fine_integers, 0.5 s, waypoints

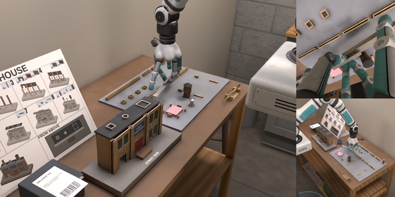R 560 -130 89, -8 -2 -100, -98 -15 8, 6, tips 0 -10 146, 100 -32 140, 7 10 146, -6 10 147, -94 -31 143. Base. Camera -16 952 690, 45 -74 -49, -84 -54 4
55992,-12984,8899,23321,-19947,-707,643,0,-1002,14589,10005,-3229,13997,665,998,14642,-629,979,14683,-9433,-3052,14344,0,0,0

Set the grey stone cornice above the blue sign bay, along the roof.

52957,-6465,12398,26648,-14998,-481,0,0,497,13690,10003,-3224,14023,-135,-402,13642,248,-425,13687,-9214,-2972,14452,-6,5,0
